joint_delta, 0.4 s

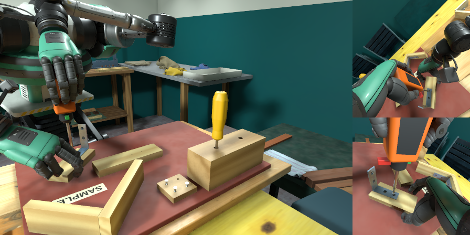R joints 80 89 -96 132 80 -25 19, 395 -180 32, -10 37 -93, 89 45 8, 58, tips 15 10 124, 24 83 126, 7 83 125, -10 40 66, -22 39 59. L joints 100 6 -79 115 58 -95 79, 365 -147 190, -1 1 -100, -91 42 1, 35, tips 15 -24 124, 21 -75 125, 3 -74 126, -13 -73 122, -28 -71 109. Torso joints 194. Base. Camera 862 -392 312, -55 76 -33, 81 59 0

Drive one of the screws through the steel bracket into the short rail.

R500500500501499500500500i500500500m500500500r500500500l500500500 L501500504499504499498485t501458481i499521495m502518493r501507499l500500500 B500500500
